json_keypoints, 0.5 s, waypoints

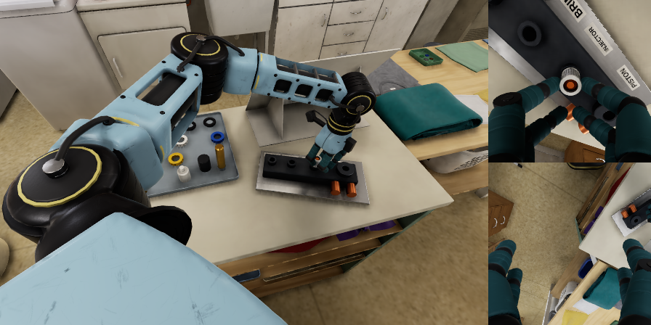R 541 -179 488, 0 0 -100, 0 100 0, 112, tips 19 -66 131, 19 66 131, -19 66 131, -19 -66 131. L 533 190 89, -2 1 -100, 99 -11 -2, 18, tips 19 18 131, 19 -16 131, -19 -10 128, -19 11 129. Base. Head 46 52. Camera 107 55 598, 42 44 -79, 72 -69 0
{"right": {"points": [541.0, -179.2, 608.3, 540.8, -245.1, 488.4, 540.8, -113.4, 488.3], "thumb": [18.6, -65.8, 131.2], "index": [18.6, 65.7, 131.2], "middle": [-18.6, 65.7, 131.2], "ring": [-18.6, -65.7, 131.2]}, "left": {"points": [535.5, 189.6, 209.2, 551.5, 188.3, 88.8, 513.8, 192.3, 89.7], "thumb": [18.6, 18.0, 131.0], "index": [18.6, -16.1, 131.0], "middle": [-18.6, -9.6, 128.5], "ring": [-18.6, 10.9, 128.6]}, "base": [0.0, 0.0, 0.000], "head": [0.806, 0.907]}

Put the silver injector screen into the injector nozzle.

{"right": {"points": [541.4, -179.2, 608.2, 541.2, -245.1, 488.2, 541.2, -113.4, 488.2]}, "left": {"points": [535.7, 189.7, 209.0, 558.8, 187.5, 88.4, 506.9, 193.0, 89.7], "thumb": [18.6, 25.4, 131.1], "index": [18.6, -24.9, 131.2], "middle": [-18.6, -20.3, 130.5], "ring": [-18.6, 20.7, 130.6]}, "base": [0.1, -0.1, 0.000], "head": [0.804, 0.907]}
